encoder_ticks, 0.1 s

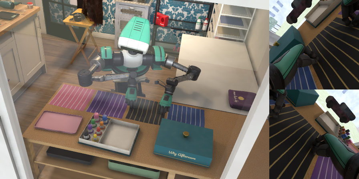R joints 110 35 -83 125 56 -102 96, 499 -44 815, 0 0 -100, 98 -20 0, 0, tips 15 55 121, 24 58 125, 5 40 121, -10 41 61, -21 40 55. L joints 93 58 -64 115 72 -69 24, 573 146 815, -1 -1 -100, -85 52 0, 0, tips 14 -45 125, 25 -52 126, 6 -57 126, -10 -40 66, -21 -39 59. Torso joints 87. Base. Camera 1880 -330 1993, -79 17 -59, 16 99 7
3297,2445,1100,3473,2684,892,3143,0,15,55,121,24,58,125,5,40,121,-10,41,61,-21,40,55,3102,2712,1320,3357,2866,1262,2318,0,14,-45,125,25,-52,126,6,-57,126,-10,-40,66,-21,-39,59,87,0,0,2048

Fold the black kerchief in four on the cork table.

3297,2445,1100,3472,2684,892,3143,0,17,67,115,22,49,122,5,39,120,-10,40,59,-21,40,54,3102,2713,1320,3357,2866,1262,2317,0,15,-47,125,23,-47,125,6,-51,125,-10,-40,66,-21,-39,59,87,0,0,2048
